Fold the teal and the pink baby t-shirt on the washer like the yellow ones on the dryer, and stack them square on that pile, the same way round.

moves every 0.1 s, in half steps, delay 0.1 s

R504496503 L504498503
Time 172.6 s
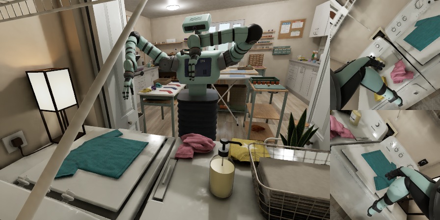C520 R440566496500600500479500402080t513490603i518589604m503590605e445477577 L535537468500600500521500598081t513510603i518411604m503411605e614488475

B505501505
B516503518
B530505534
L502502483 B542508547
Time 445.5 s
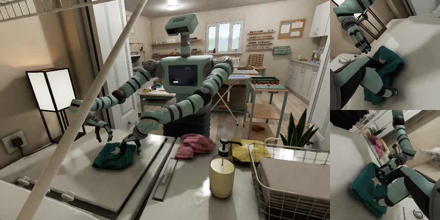C520 R423597415515594471594477475044t512511604i518568605m504568605e423567496 L456610406494600501597506477058t513493605i518422605m504423604e542555434

R504496502 L516482500492500509500i500501500m500505501
L517476502490500510500i500505501
L515472503490500510500i500506501
L511474501490500510500
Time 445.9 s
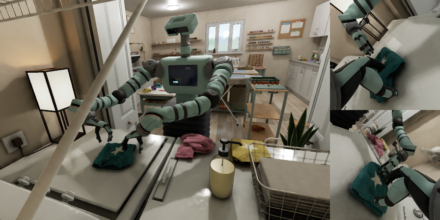C520 R423597415514595471594478474044t512511604i518568605m504568605e423567497 L458606405488599495597510476056t513494605i518424605m504428605e551558430

R503496503 L508476504490500510500
L507476505490500510500i500501500
L507478505489498509500
L507480502491498508500
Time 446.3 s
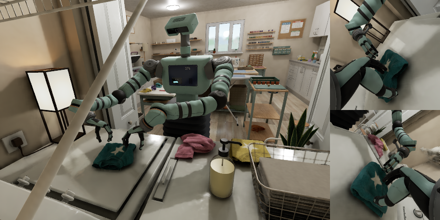C520 R423597415515595471594478474044t512511604i518568605m504568605e423567497 L459601405481597487596516476054t513494605i518428605m504428605e558559427

L505480503493498508500
L505482503493500508500
L504486505492500506500
L504490505
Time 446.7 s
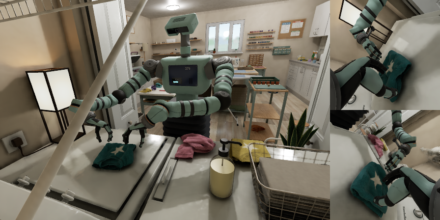C520 R423597415514595471594478474044t512511604i518568605m504568605e423567497 L459598406476595481595519475054t513494605i518428605m504428605e562559425

hold
hold
hold
R503498503498498501500t500501500i500499500m500499500 L498500504t500498500i500501500m500501500
R501500504500496503500 L496502508499498498500t501490500i500506500m500503500
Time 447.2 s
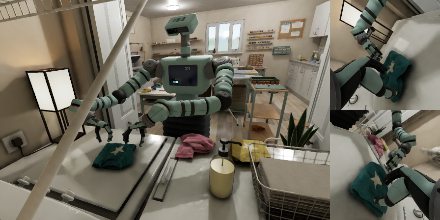C520 R423597415514595471594478474044t512511604i518568605m504568605e423567497 L459597406475595480595520476054t513494605i518428605m504428605e563559425

R500502503499496506500 L493504511t500497500i500502500m500501500
R500506503501496507500 L490506513500498497500t500489499i500507499m500504499
R501510504501496507500 L490508513499498496500t500504500i500498500m499500500
R500512503501494507500 L493512511499498496500m500499500
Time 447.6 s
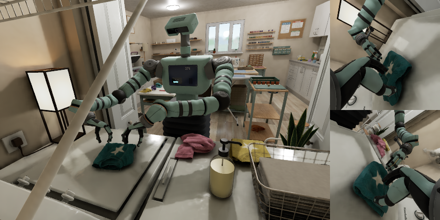C520 R422598415512595471595481477042t512512604i518567605m504567605e423567496 L457599408477595479596518477044t513487605i518432605m504430605e560560426

R501514502501494507500 L495514509499498496500
R503516503501494507500 L496518508t500503500m500499500
R503520503499496506500 L498520504499498498500
R504520502499498506500 L501520502
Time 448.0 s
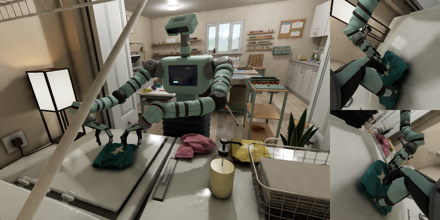C520 R422602415509596472597486481042t512512604i518567605m504567605e424567495 L455603409480596478596515478050t513492605i518430605m504429605e557560428

R504520502 L503520503
R503522503 L504520502
R503520503 L504518502
R504516502 L504514502
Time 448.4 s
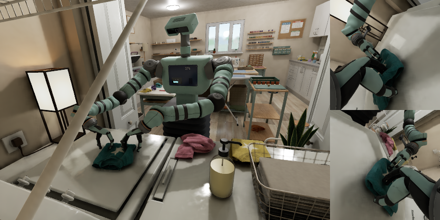C520 R422608415507596472598488482042t512512604i518567605m504567605e425568495 L455608409481596478597515478050t513492605i518429605m503429605e557563429

R503508500
L501500502
hold
hold
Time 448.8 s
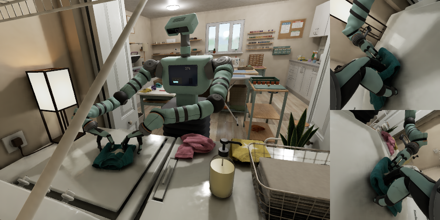C520 R422611415507596472598488482042t512512604i518567605m504567605e426569494 L455610409481596478597515479050t513492605i518429605m503429605e556564430

hold
R504498502i500500501 L504498502
R504500502 L503500500i500501500
L503502500
R503498500
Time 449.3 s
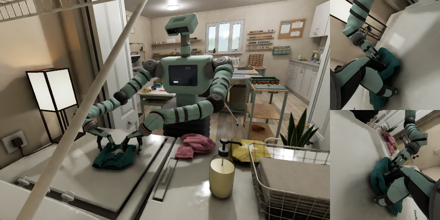C520 R422611415507596472598488482042t512512604i518567606m504567605e426569494 L455611409480596478597515478050t513492605i518429605m503429605e556564430

R503500500 L503500500
hold
L503502500
R503500500
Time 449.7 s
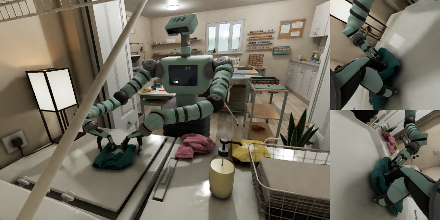C520 R422611415507596472598488482042t512512604i518567606m504567605e426569494 L455611409480595478596515478050t513492605i518429605m503429605e556564430

Ri500500499 L502502499
Li501501500
hold
hold
R503498500500498500500t500505500i500495500m500495500 Lt500495500i500505500m500505500
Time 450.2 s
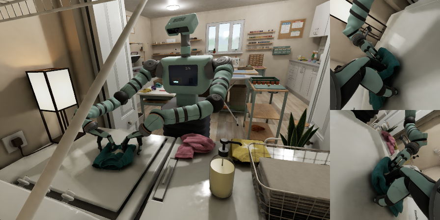C520 R422611415507596472598488482042t512512604i518567605m504567605e426569494 L455611409480595478596515478050t513492605i518429605m503429605e556564430

R506500501500498497500 L500502500500500500500
R507500499499498496500m500495500 L498504501500500503500i500505500m500505500
R507500499498498494500t500504500i500496500m500495500 L498502501501500504500t500496500i500505500m500505500
R507500499498498494500i500496500m500495500 L497504500501502504500t500496500i500505500m500505500
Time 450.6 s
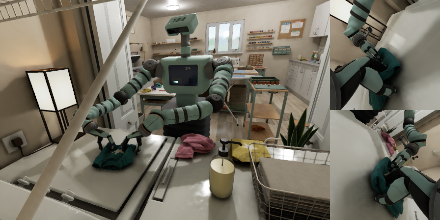C520 R423612415509596472598486483034t512516604i517564605m504562605e427568493 L454611409479595478596516478043t513489605i518432605m503434605e555564431

R507500499499498493500t501503500i500496500m500495500 L496504501501502504500t500496500i500505500m500505500
R507502499499498493500t501504500i500496500m500495500 L497504503501502504500t500496500i500505500m500505500
R507502499498498494500t501504500i500496500m500495500 L497504503501502507500t501495500i500505500m500505500
R507502499498498494500m500495500 L496504501501500507500i500504500m500505500
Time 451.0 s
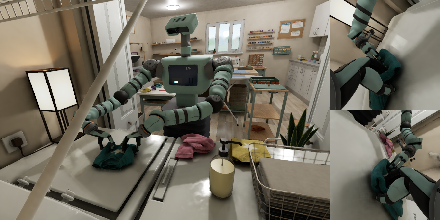C520 R424611415514595471597481485027t512518604i517559605m504556605e428567492 L453611410475594479595520477034t512485605i518437605m503439605e555565431

R507502499499498493500t501504500i500496500m500495500 L497504500501500504500t501495500i500504500m500505500
R507500499499498493500t501504500m500495500 L496504501501502504500t501495500i500504500m500505500
R510500500499498493500t501504500i501496500m500495500 L496502501501502507500t501495500i500504500m500505500
R510500500499500493500t501504500i501496500m500495500 L498502501501502507500t501495500i500504500m500506500
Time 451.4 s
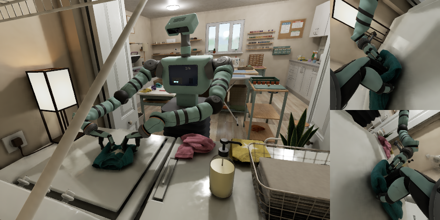C520 R425611415519593470596476487018t511522604i517555605m504550605e428566490 L452611410470593480594525476024t512480605i518442605m503445605e555567432

R508500501499500496500t501504500m500494499 L498502501502502506500t501495500i500503501m500505500
R508500501t501505500i500496500m500494499 L497500503501500504500t500495500i500503501m500506500
R510498500500500497500t502505500m500494499 L497500503500500503500t500495500i500504501m500506500
R508498501t501505500i500497501m500495500 L496502501t500494500i500505500m500506500
